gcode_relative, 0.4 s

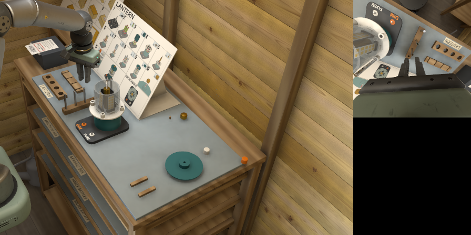R 470 206 141, 0 -1 -100, -51 86 0, 16. Camera -62 -975 1100, 48 58 -66, 81 -58 8

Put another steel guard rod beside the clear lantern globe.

G91 G1 X-0.1 Y1.3 Z-17.6 A0.0 B0.0 C-0.3 S16.3
